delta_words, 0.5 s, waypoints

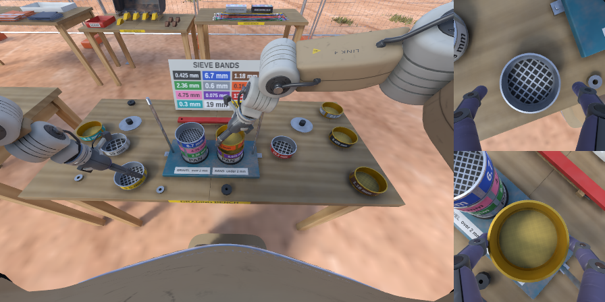R 16 413 375, -25 92 31, 78 0 63, 101, tips 0 -60 147, 0 57 147. L -368 470 267, 10 96 26, 93 0 -36, 121, tips 0 69 146, 0 -68 147. Base. Camera 543, 0 80 59, 100 0 0

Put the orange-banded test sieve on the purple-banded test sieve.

R right 2 tipaway 0 close 15t500520501i500471499 L right 4 close 1t500500500i500500500 B499499500
